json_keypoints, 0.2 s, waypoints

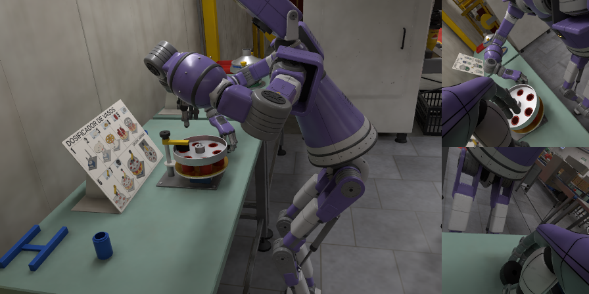R 323 -66 49, 0 0 -100, -76 65 0, 32, tips 15 23 124, 24 70 125, 6 70 125, -10 40 61. L 330 332 333, 0 1 -100, 0 100 1, 45, tips 15 -17 124, 23 -77 125, 6 -77 125, -10 -40 66. Base. Camera -14 1273 713, 24 -87 -43, -97 -23 -8
{"right": {"points": [322.4, -66.1, 168.7, 342.6, -82.8, 48.7, 303.0, -48.6, 48.7], "thumb": [15.2, 22.7, 124.4], "index": [24.1, 69.9, 125.3], "middle": [6.5, 70.1, 125.2], "ring": [-9.9, 40.1, 61.4]}, "left": {"points": [329.5, 331.1, 453.0, 329.8, 364.4, 333.3, 329.8, 299.5, 332.8], "thumb": [15.1, -16.9, 124.3], "index": [23.3, -76.6, 125.4], "middle": [6.1, -77.0, 124.8], "ring": [-10.1, -40.4, 65.6]}, "base": [0.0, 0.0, 0.000]}

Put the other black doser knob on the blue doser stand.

{"right": {"points": [322.9, -64.6, 222.0, 337.7, -76.3, 102.0, 308.6, -52.6, 102.0], "thumb": [15.7, 34.7, 121.9], "index": [23.5, 64.7, 124.4], "middle": [6.3, 64.1, 123.4], "ring": [-9.9, 40.6, 58.5]}, "left": {"points": [329.4, 331.1, 453.0, 329.7, 364.4, 333.3, 329.8, 299.6, 332.8], "thumb": [15.3, -16.6, 124.3], "index": [23.2, -76.9, 125.4], "ring": [-10.1, -40.2, 65.4]}}
